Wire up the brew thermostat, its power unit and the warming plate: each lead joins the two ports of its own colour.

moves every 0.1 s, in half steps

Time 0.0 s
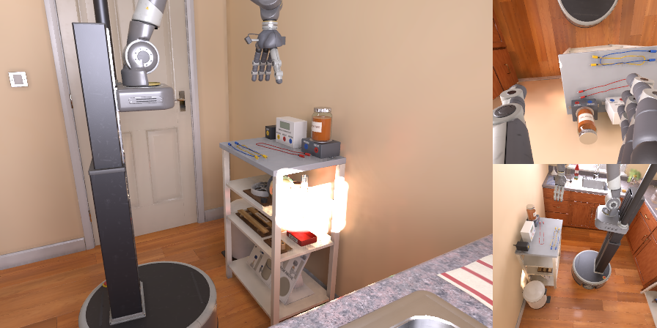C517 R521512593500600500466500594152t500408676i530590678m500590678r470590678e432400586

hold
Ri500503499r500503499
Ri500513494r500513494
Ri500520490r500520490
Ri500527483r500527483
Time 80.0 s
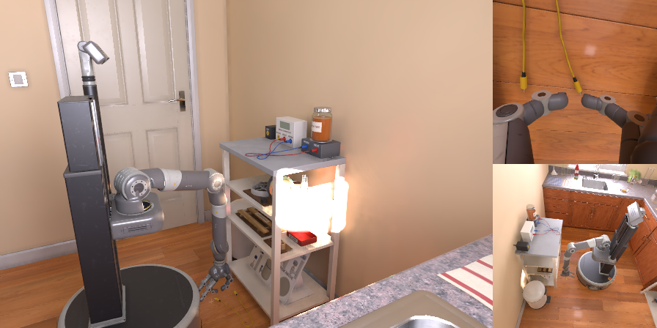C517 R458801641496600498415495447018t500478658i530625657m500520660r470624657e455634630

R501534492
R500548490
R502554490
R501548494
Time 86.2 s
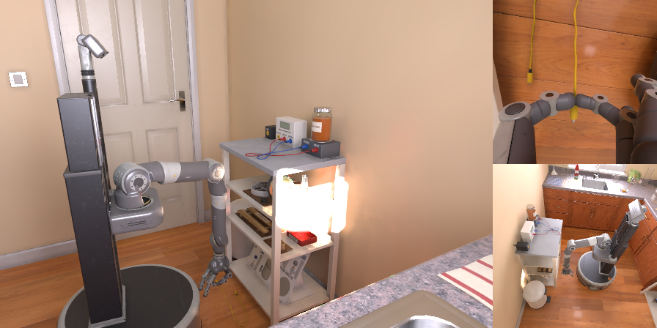C517 R458788639496600498416496446000t500488658i530596676m500510660r470595676e455620631

R500456500e500456500
R500452500e500450500
R500446500e502446500
R500454500e502454498
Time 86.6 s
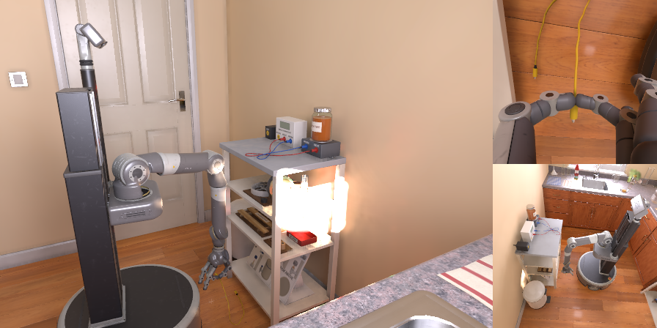C517 R458778639497600498416496446000t500488658i530596676m500510660r470595676e456609631

R498460500i500499500e500460500
R500460500e500460500
R500462500e500462500
R500466500e500466500
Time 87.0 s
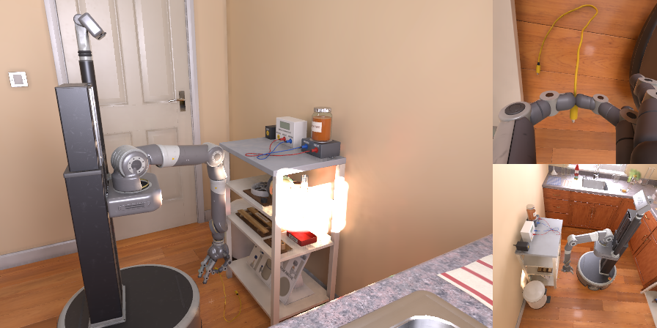C517 R458769639497600498416496446000t500488658i530595676m500510660r470595676e456600631

R500468500e500470500
R500464500e500464500
R500462500e500462500
R500466500e500466500
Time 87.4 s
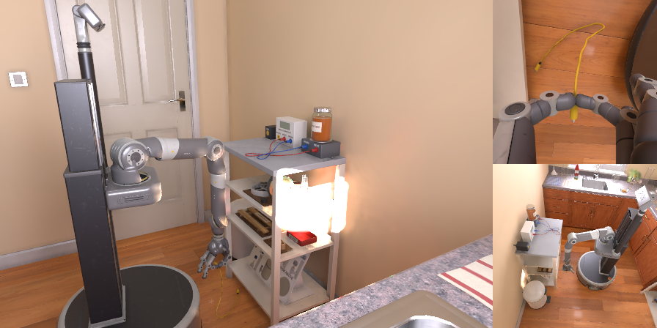C517 R458760639496600498416496446000t500488658i530595676m500510660r470595676e456593631

R500468500e500470498
R500462500e500462498
R500456500e500456500
R500458500e500458500
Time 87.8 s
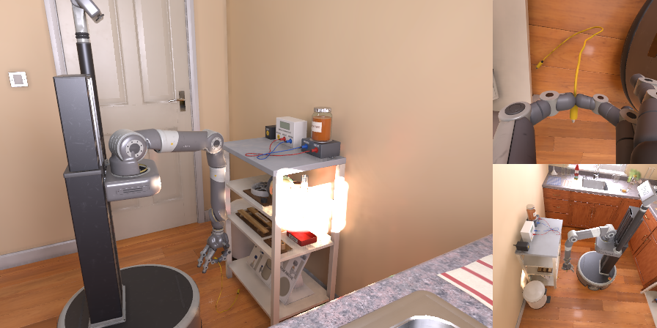C517 R458753639497600498416496446000t500488658i530595676m500510660r470595676e456584631

R500460500e500460500
R500462500e500462500
R500462500e500462500
R500460500e500460500
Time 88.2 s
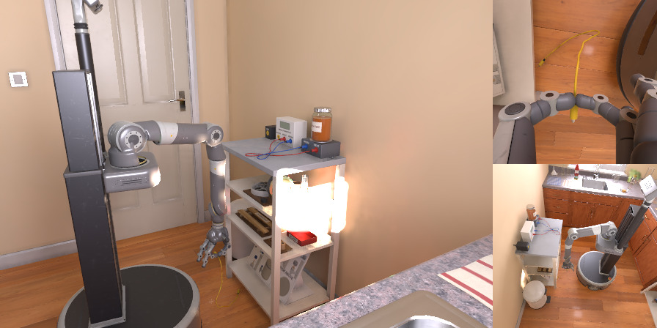C517 R458743639496600498416496446000t500488658i530595676m500510660r470595676e456576631

R500460500e500460500
R500462500e500462500
R500462500e500462500
R500462500e500462500
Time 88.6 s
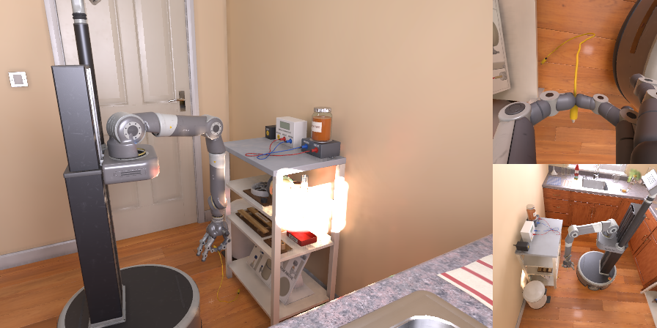C517 R458736639496600498416496446000t500488658i530595676m500510660r470595676e456567631

R500462500e500462500
R500462500e500462500
R500462500e500462500
R500464498e500464500
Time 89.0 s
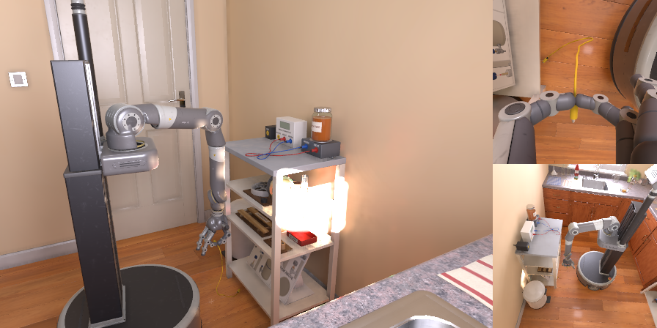C517 R458726639496600498416496446000t500488658i530595676m500510660r470595676e456559631

R500464500e500464500
R500464500e500464500
R500466500e500466500
R500468500e500468500
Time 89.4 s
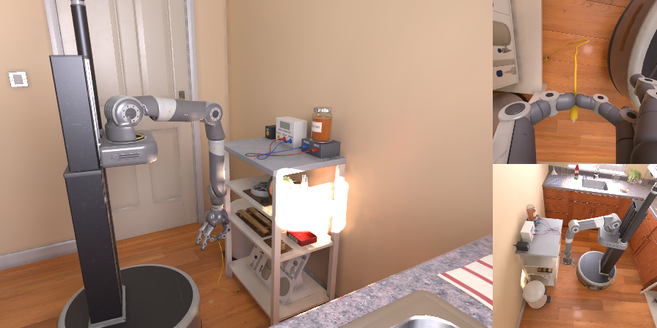C517 R458719639497600498416496446000t500488658i530595676m500510660r470595676e456551631

R500466500e500468500
R500464500e500464498
R500460500e500460498
R500456500e500458500
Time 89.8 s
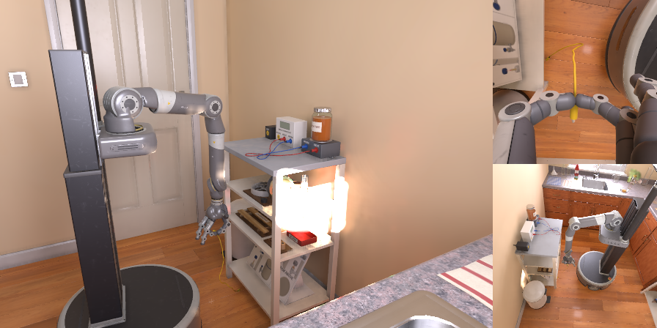C517 R458712639496600498416496446000t500488658i530595676m500510660r470595676e456543631

R500456500e500456500
R500458500e500458500
R500458500e500458500
R500462500e500462500
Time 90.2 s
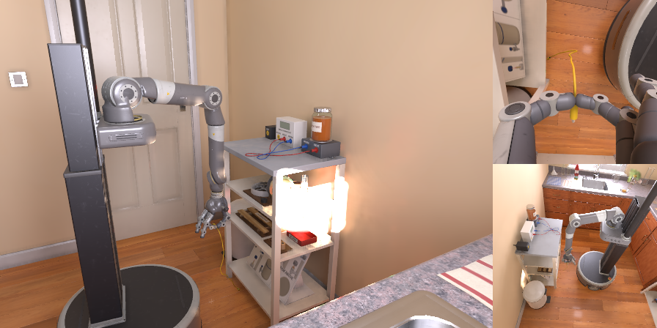C517 R458702639496600498416496446000t500488658i530595676m500510660r470595676e456534631

R500468500e500468500
R498474498e500474498
R500480498e500480498
R500488500e500488498
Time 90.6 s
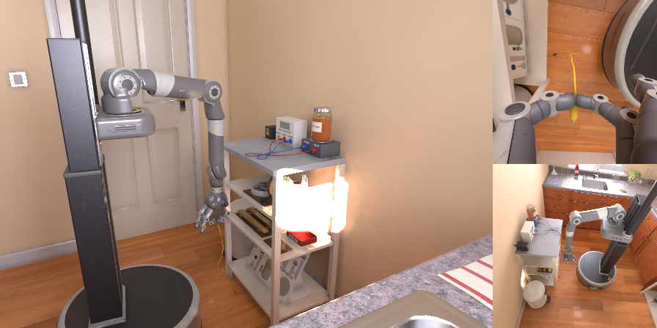C517 R458695638496600498416496446000t500488658i530595676m500510660r470595676e456528631

hold
hold
R500498500
hold
